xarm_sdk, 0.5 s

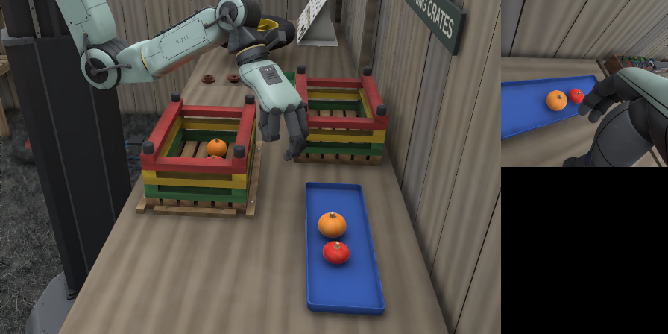R 497 350 1021, -1 -1 -100, 99 16 -1, 65, tips 19 14 149, 31 98 150, 9 98 150, -13 48 80. Base. Camera 1262 -60 1483, -78 35 -52, 41 91 0
arm.set_servo_cartesian([497.5, 349.8, 1021.0, -179.3, 0.2, 99.4])
arm.set_gripper_position(480)
arm.move_thumb(19.2, 14.1, 148.8)
arm.move_index(31.2, 98.3, 150.2)
arm.move_middle(8.6, 98.1, 149.8)
arm.move_ring(-13.4, 48.3, 79.8)
base.move(0.0, 0.0, 0.0)

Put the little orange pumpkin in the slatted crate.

arm.set_servo_cartesian([590.5, 401.0, 957.1, -179.8, -0.3, 104.8])
arm.move_thumb(19.3, 14.2, 148.8)
arm.move_index(31.2, 97.8, 150.2)
arm.move_middle(8.5, 98.2, 149.8)
arm.move_ring(-13.3, 48.3, 79.9)
